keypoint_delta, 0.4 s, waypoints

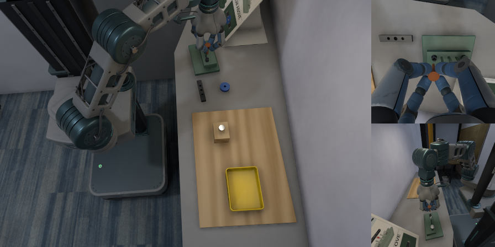R 37 679 608, 0 100 0, 57 0 82, 16, tips 0 -16 158, 18 0 158, 0 18 158, -17 0 157. Base. Camera 810, -6 91 41, 100 6 0

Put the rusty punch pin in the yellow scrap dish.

R519476409506500514490501488t500509496i486500493m501486493r511500494 B500500500
